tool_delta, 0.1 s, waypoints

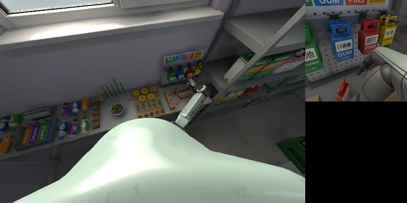R 268 738 579, -51 82 26, 45 -1 89, 42, tips 20 14 149, 19 98 150, 8 52 90, -14 48 80. Base. Camera 1679, 0 87 50, 100 0 0

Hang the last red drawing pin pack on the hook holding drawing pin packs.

R500501506500500500500t500500500i500500500m500500500r500500500 B500500500
